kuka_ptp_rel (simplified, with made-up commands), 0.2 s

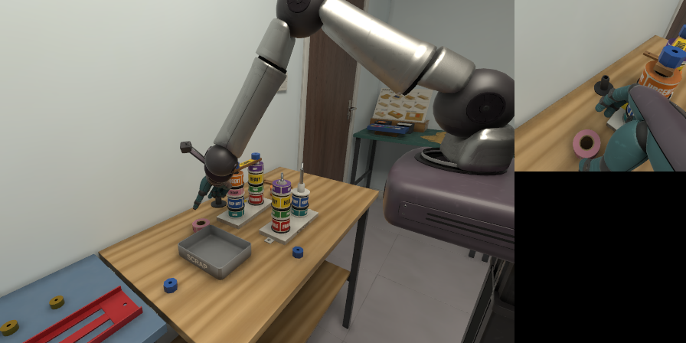R joints -18 62 8 90 83 -42 2, 649 139 920, 46 21 -87, 41 -91 0, 68, tips 15 5 124, 24 88 126, 6 89 125, -10 40 66, -21 39 60. Torso joints 816. Base. Camera 61 599 1283, 59 -73 -35, -78 -63 0

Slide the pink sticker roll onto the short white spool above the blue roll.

PTP_REL {A1 -0.03, A2 4.36, A3 -0.61, A4 -2.44, A5 -1.41, A6 -0.11, A7 2.61}
